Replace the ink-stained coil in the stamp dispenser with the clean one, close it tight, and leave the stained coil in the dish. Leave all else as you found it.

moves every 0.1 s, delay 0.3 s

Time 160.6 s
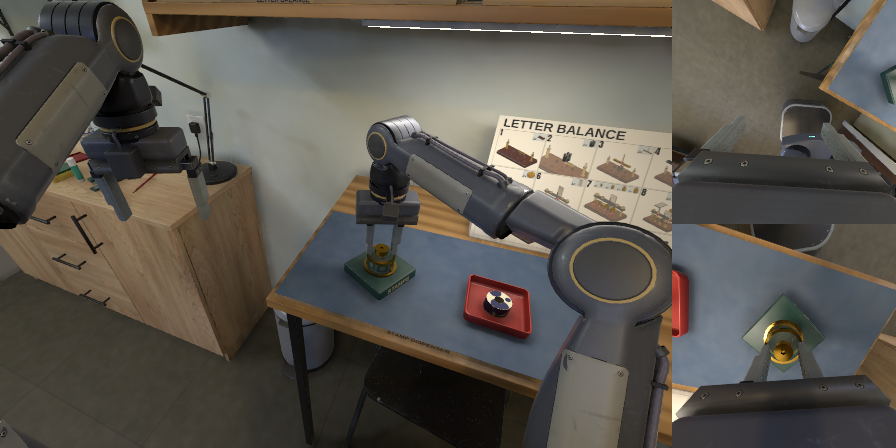C537 R521603365500600500400500501038e567554302 L433566344500600500600500502110e426540273

hold
hold
hold
hold
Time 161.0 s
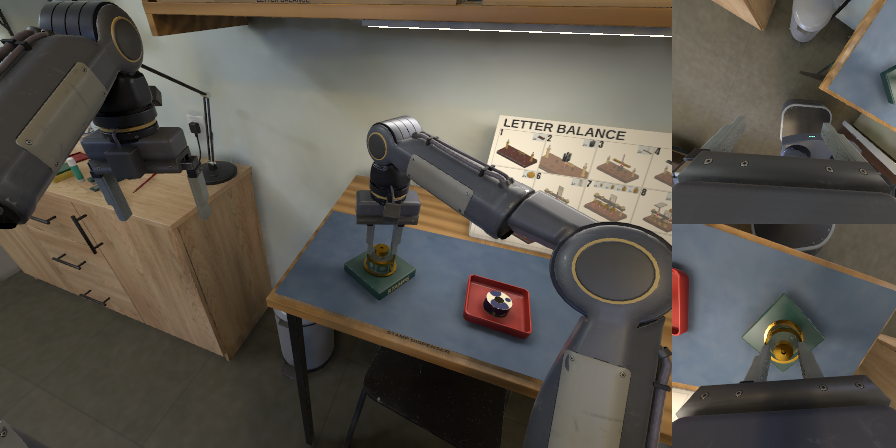C537 R521603366500600501400500501038e567554302 L433566344500600500600500502110e426540273

hold
hold
R500499499500514500500
R500499499500529500500
R500499499500544500500e496499499
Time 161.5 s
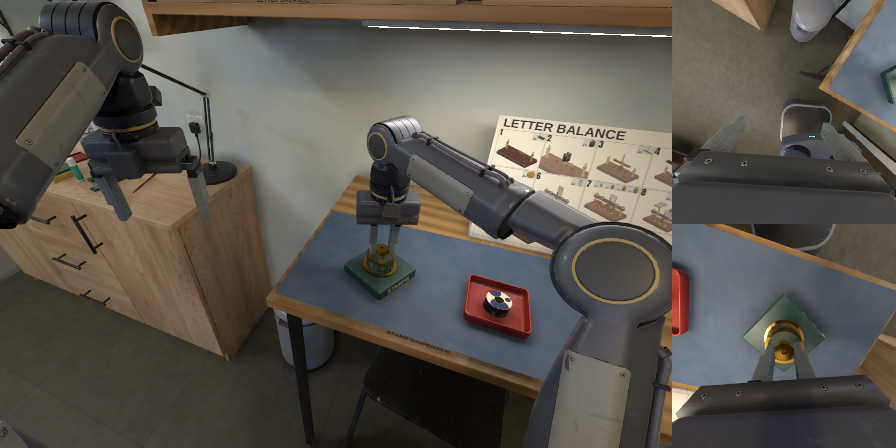C537 R521603366500600500400500501025e567554302 L433566344500600500600500502110e426540273

R500499499500552500500
R500499499500558500500
R500499499500559500500
R500499499500560500500
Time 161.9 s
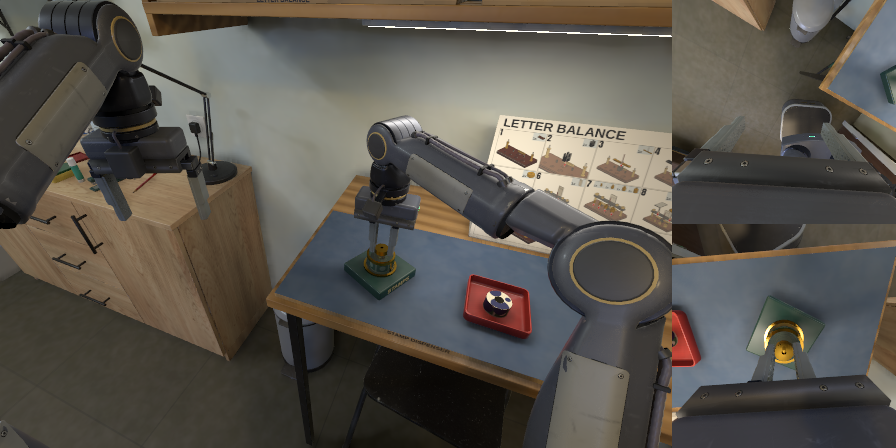C537 R522603366500600500411500545025e566553301 L433566344500600500600500502110e426540273

R500499499500559500500
R500499499500560500500
R500499499500560500500
R500499499500559500500
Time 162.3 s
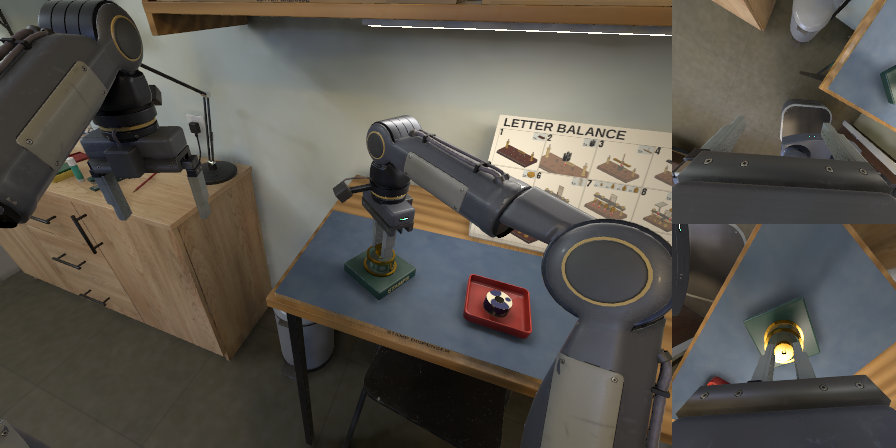C537 R522603366500600500472500596025e563551299 L433566344500600500600500502110e426540273

R500499499500560500500
R500499499500559500500
R500499499500560500500
R500499499500559500500
